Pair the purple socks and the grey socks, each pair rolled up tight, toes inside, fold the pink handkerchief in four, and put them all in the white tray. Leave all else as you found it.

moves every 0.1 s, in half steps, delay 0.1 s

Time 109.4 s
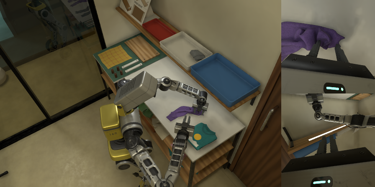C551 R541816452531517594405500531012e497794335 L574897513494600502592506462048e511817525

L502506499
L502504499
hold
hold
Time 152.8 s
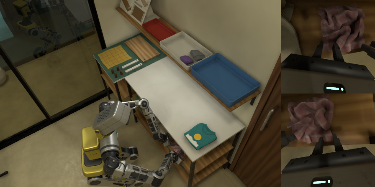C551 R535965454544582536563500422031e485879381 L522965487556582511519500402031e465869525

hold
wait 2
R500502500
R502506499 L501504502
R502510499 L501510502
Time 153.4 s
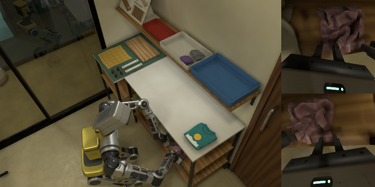C551 R536966455545582536563500422031e485879382 L522966487557582511519500402031e465870525

R500512500 L503512501
R501510502 L503510501
R503510503 L502510499
R503512501 L502512499
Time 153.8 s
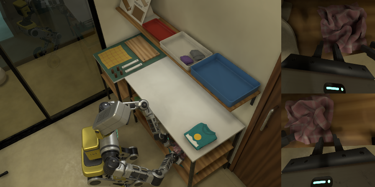C551 R536968455545582536563500422031e485880383 L523968487556582511519500402031e464872524

R501512502 L503512501
R503510501 L501512502
R500514500 L501514502
R500502500 L500502500
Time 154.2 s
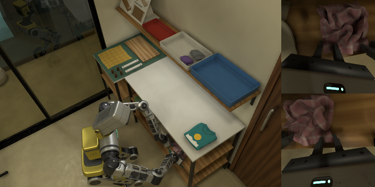C551 R537969455545581537563500422031e484881385 L523969487557581511519500402030e464873523

R497502499 L498502501
R499502498
hold
hold
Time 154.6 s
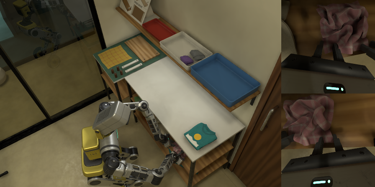C551 R536969455545582536563500422031e485881384 L523969487557582511519500402031e464873523

hold
R499506498 L496504502
R499508498 L496508502
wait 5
R499508498498502501497 L498508501501502502497
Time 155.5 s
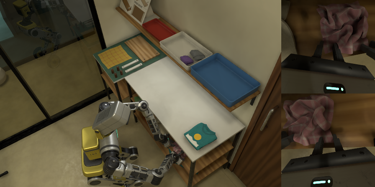C551 R536969455545581537563500422031e484881384 L523969487557581511519500402031e464873523

hold
R497508499498500501497 L499508503501500502497
hold
R499508498500500500497 L498508505501500502497
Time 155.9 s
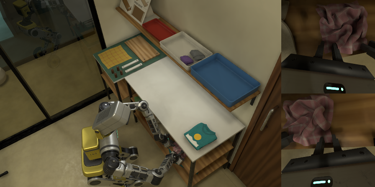C551 R536969455545582536563500422026e484881384 L523969487557581510518499402025e464873523

hold
R499508498498500501497 L497508503501498502497
hold
R498508496498500501497 L497508503503500503497
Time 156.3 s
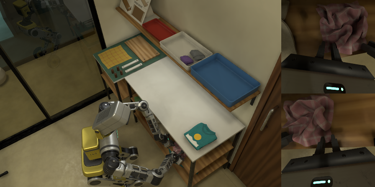C551 R536969455545581536563500422021e484881384 L523969487557581510519499402020e464873524

hold
R499508498498500501497 L499508503501500502497
hold
R499508498498500501497 L498508505501500502497
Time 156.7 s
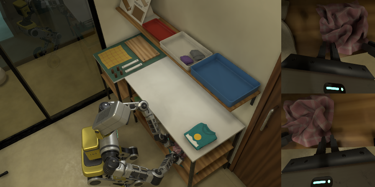C551 R536969455545581536563500422015e484881384 L523969487557582510518499402015e464873523

hold
R499508498498500501497 L497508503501498502497
hold
R498508496498500501497 L499508503501500502497
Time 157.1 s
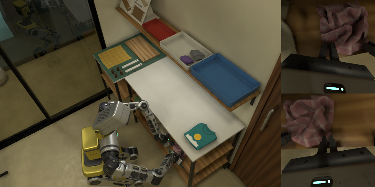C551 R536969455545581536563500422010e484881384 L523969487557582510519499402011e464873523

hold
R499508498501500502497 L497508503501500502497
hold
R499508498498500501500 L499508503
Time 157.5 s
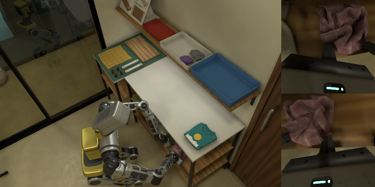C551 R536969455545581537563500422002e484881384 L523969487557582510518500402000e464873523

hold
hold
R499508498498500501507 L494502502501498502534
L492496501
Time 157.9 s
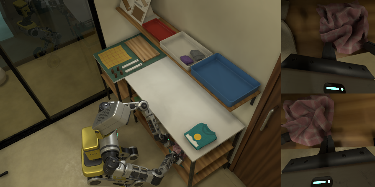C551 R536969455545581536563500422002e484881384 L523969487556582511518500402003e464873524

L487480499
L479468496
L477470497
L483478496e503480507
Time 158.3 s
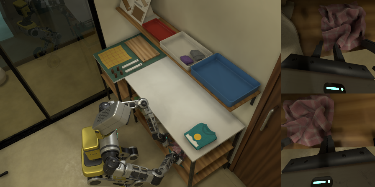C551 R536969455545582536563500422002e484881384 L518964487556582511519500402034e464869527

L490488498
hold
hold
hold
hold
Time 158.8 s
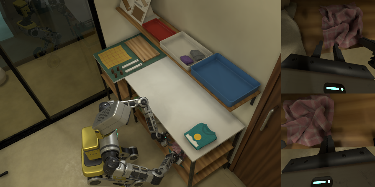C551 R536969455545582536563500422002e484881384 L517962486556582511519500402034e464867528

L504506500500494500497
L509512501500488500500
L514516498500486500500
L520518496500488500500
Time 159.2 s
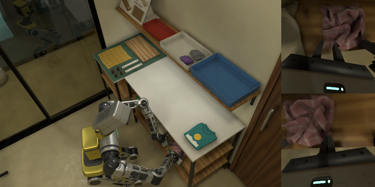C551 R536969455545582536563500422002e484881384 L519964486555582515526500403031e464870525

L517516495500492500500
L513514495
L509514496
L506514498
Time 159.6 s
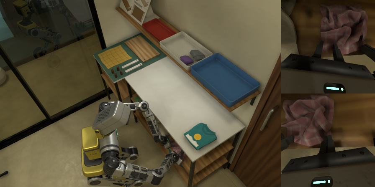C551 R536969455545582536563500422002e484881384 L522968485555582517529500404031e465873521

L502510499
L500508500
hold
hold
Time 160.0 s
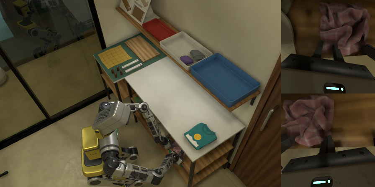C551 R536969455545582536563500422002e484881384 L522969485555582517529500404031e464874520

hold
L501502502
L501506502
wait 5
L500504500500500500497
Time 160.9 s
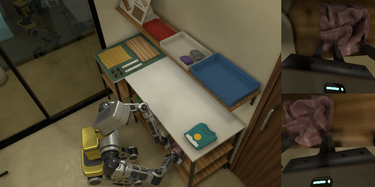C551 R536969455545581536563500422002e484881384 L522969485555582517529500404031e464875520

hold
L500506500501500502497
hold
L498504501498500501497
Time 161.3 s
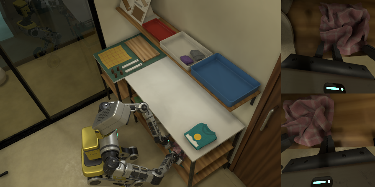C551 R536969455545581536563500422002e484881384 L523969485555582517529500404025e464875520

hold
L498504501501500502497
hold
L500504500500500500497
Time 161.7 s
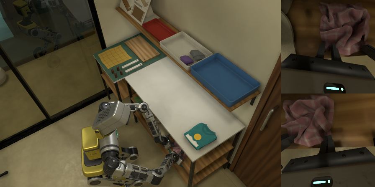C551 R536969455545581536563500422002e484881384 L522969485555582517529500404020e464875520

hold
L500504500500500500497
hold
L498504501501500502497
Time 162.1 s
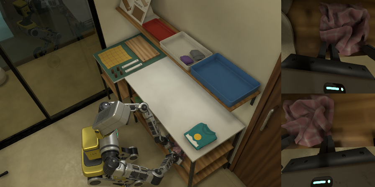C551 R536969455545581536563500422002e484881384 L523969485555582517529500404014e464875520

hold
L500506500500500500497
hold
L498504501498500501497
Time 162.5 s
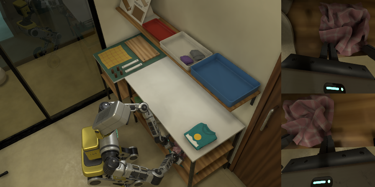C551 R536969455545581536563500422002e484881384 L523969485555582517529500404007e464875520

hold
hold
L500504500501500502500
hold
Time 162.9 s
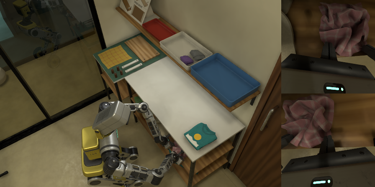C551 R536969455545581536563500422002e484881384 L522969485555582516529500404002e464875520

hold
R499508498500500500490
R499506498
R498500496499500503500 L497496499500502500500
